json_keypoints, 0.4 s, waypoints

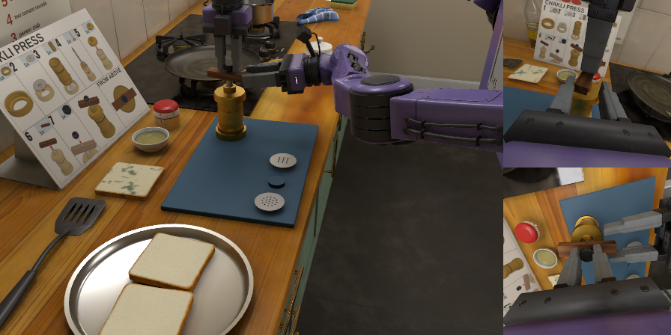R 640 -195 189, 0 0 -100, -100 5 0, 23. L 593 -196 162, 98 3 -17, 3 -100 0, 42. Base. Camera 371 846 616, 17 -82 -55, -98 -20 -1
{"right": {"points": [639.6, -194.9, 308.6, 661.3, -195.8, 188.7, 618.5, -193.7, 188.6]}, "left": {"points": [474.9, -199.3, 182.4, 594.0, -226.5, 161.8, 592.1, -164.6, 161.8]}, "base": [0.0, 0.0, 0.000]}

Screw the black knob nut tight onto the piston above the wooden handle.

{"right": {"points": [640.8, -194.7, 308.0, 645.1, -203.7, 188.0, 635.2, -185.9, 188.1]}, "left": {"points": [474.7, -197.9, 182.1, 593.6, -226.2, 161.4, 592.2, -164.2, 161.4]}, "base": [0.0, 0.0, 0.001]}
